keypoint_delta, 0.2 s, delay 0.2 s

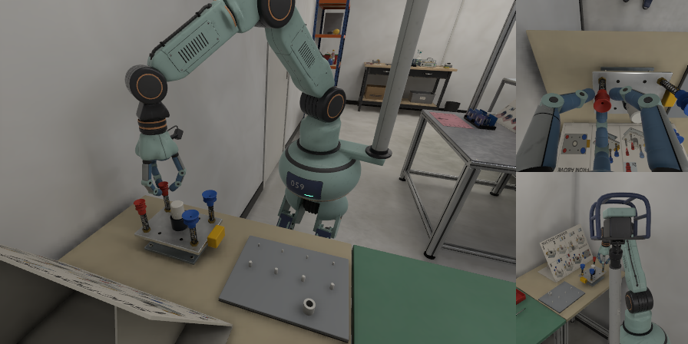R -236 344 540, -1 100 -3, 67 -1 -74, 25, tips 0 -21 145, 19 10 145, -17 9 145. Base. Camera 469, 1 48 88, 100 -2 0

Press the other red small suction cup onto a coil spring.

R501460500486500518514500485t500490501i509505502m489507502 B500500500
